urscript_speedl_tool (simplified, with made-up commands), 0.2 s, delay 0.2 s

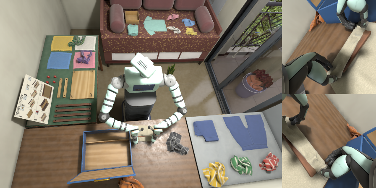R 88 1542 287, -4 96 26, 13 26 -96, 23, tips 13 22 104, 18 57 105, 3 57 105. L 256 1542 306, 4 97 26, 16 -26 95, 23, tips 13 -22 104, 17 -57 105, 4 -57 105. Base. Camera 1580, 8 89 45, 100 -9 0

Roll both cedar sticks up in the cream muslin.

right: speedl(in_tool([0.001, -0.003, 0.000, 0.00, 0.00, 0.00]), a=5)
right: rq_move(200)
right: set_thumb([-0.001, 0.019, 0.000])
right: set_index([0.000, -0.023, -0.001])
right: set_middle([-0.002, -0.019, -0.001])
left: speedl(in_tool([0.001, 0.002, 0.000, 0.00, 0.00, 0.00]), a=5)
left: rq_move(201)
left: set_thumb([0.000, -0.014, 0.000])
left: set_index([0.000, 0.023, 0.000])
left: set_middle([0.000, 0.020, 0.000])
set_base([0.000, 0.000, 0.00])
